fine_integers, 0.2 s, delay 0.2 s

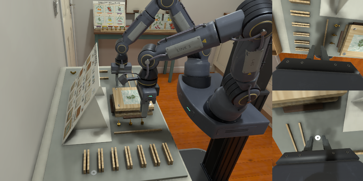R 478 -224 28, 0 0 -100, 100 0 0, 31. L 446 211 160, 1 0 -100, 0 -100 0, 20. Base. Camera 619 835 656, -18 -83 -53, -98 17 7
47840,-22408,2819,-22202,-22192,-12,3074,44598,21109,15967,-31406,-61,-87,1982,0,0,0

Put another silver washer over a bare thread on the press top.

47882,-22372,2194,-22207,-22203,-39,3074,44594,21102,15974,-31406,-64,-102,1982,-2,6,-1
